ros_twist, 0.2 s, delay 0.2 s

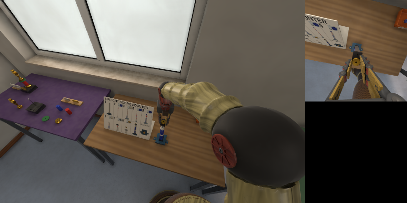R 438 372 314, 0 0 -100, 47 -88 0, 26. Camera 44 234 995, 57 31 -76, 48 -88 0

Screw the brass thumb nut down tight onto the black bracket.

twist: {linear: {x: 0.000, y: 0.000, z: 0.000}, angular: {x: 0.00, y: 0.00, z: -2.00}}
gripper: {position: 0.017}
